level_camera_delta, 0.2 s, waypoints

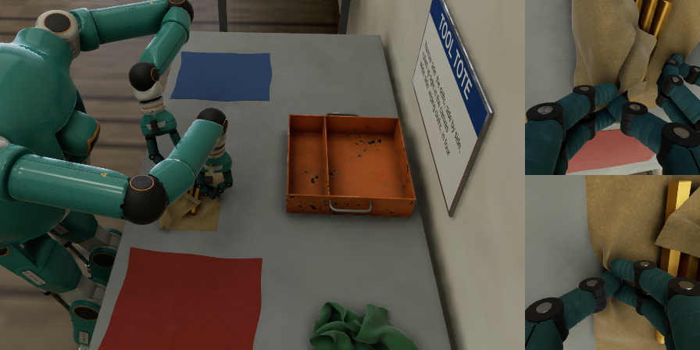R -125 1002 927, -3 100 1, -100 -3 4, 0, tips 0 -2 144, 12 6 146, -12 8 146. L -237 931 952, 22 89 -40, 98 -21 5, 0, tips 0 5 146, 12 -4 147, -12 -4 147. Base. Camera 1022, 0 71 70, 100 0 0

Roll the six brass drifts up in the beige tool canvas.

R499497500505500506501t500527481i500477487m500477488 L507503500498501502501t500468478i500526485m500525485
